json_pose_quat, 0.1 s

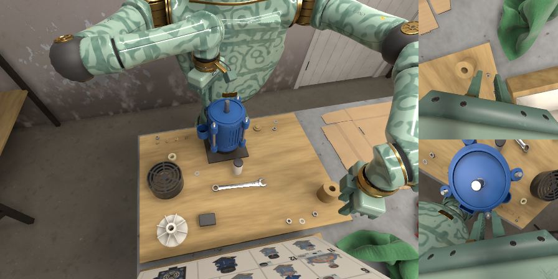R 312 -93 1012, 0 0 -100, 79 -61 0, 16. L 628 230 927, 1 0 -100, 92 -39 0, 27. Base. Camera 800 -112 1483, -59 2 -81, 7 100 -2
{"right": {"position": [0.312, -0.093, 1.012], "rotation": [0.001, 0.897, 0.442, 0.000], "gripper": 0.016}, "left": {"position": [0.628, 0.230, 0.927], "rotation": [0.000, 0.833, 0.554, 0.003], "gripper": 0.027}, "base": [0.000, 0.000, 0.000]}

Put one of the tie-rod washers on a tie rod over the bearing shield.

{"right": {"position": [0.311, -0.094, 1.012], "gripper": 0.029}}
